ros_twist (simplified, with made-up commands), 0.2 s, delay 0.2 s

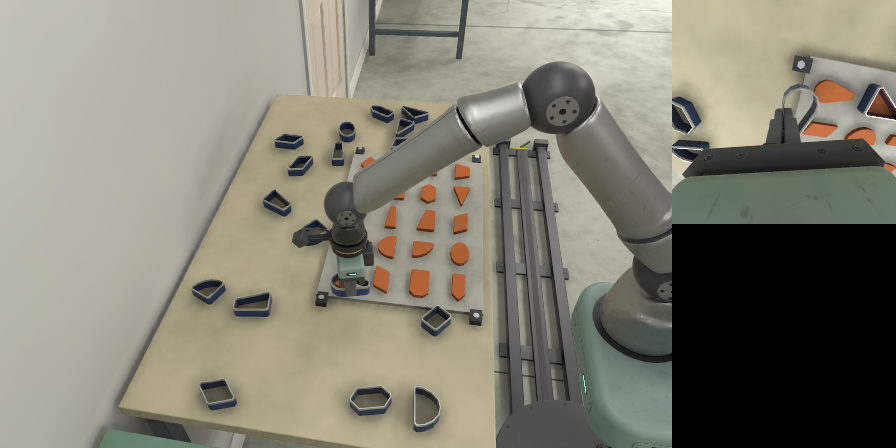R 587 17 79, 0 0 -100, 25 -97 0, 1. Base. Camera 449 691 915, 17 -70 -69, -98 -18 -5

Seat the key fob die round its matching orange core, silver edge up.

twist: {linear: {x: 0.001, y: -0.033, z: 0.002}, angular: {x: 0.00, y: 0.00, z: 0.74}}
gripper: {position: 0.000}
cmd_vel: {linear: {x: 0.000, y: 0.000}, angular: {z: 0.00}}
